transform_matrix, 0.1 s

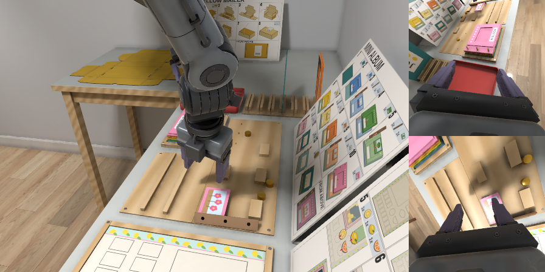R 155 -394 70, 9 28 -96, 58 -79 -18, 66. L 325 57 107, -13 -82 -55, -82 41 -40, 94. Base. Camera -50 -876 463, 34 79 -52, 90 -43 -5
right matrix: 0.807 0.584 0.089 0.155 0.542 -0.792 0.283 -0.394 0.236 -0.180 -0.955 0.070; gripper: 0.066
left matrix: -0.557 -0.819 -0.135 0.325 -0.399 0.407 -0.822 0.057 0.728 -0.404 -0.554 0.107; gripper: 0.094
base: 0.000 0.000 0.000

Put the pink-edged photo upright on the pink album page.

right matrix: 0.700 0.714 0.024 0.155 0.708 -0.698 0.110 -0.421 0.095 -0.060 -0.994 0.068
left matrix: -0.557 -0.820 -0.135 0.325 -0.400 0.407 -0.821 0.057 0.728 -0.403 -0.554 0.107
